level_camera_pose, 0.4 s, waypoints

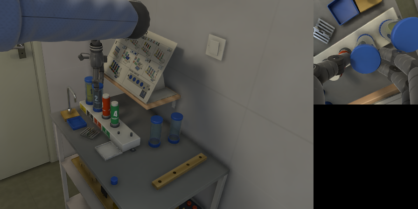R -248 618 1209, 0 100 0, -7 0 100, 48, tips 0 -38 176, 15 32 178, -15 33 178. Base. Camera 814, 4 51 86, 100 -8 0
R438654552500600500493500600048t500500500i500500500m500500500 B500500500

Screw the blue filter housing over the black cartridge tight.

R438654552500600500505500600033t500521494i500486496m500484496
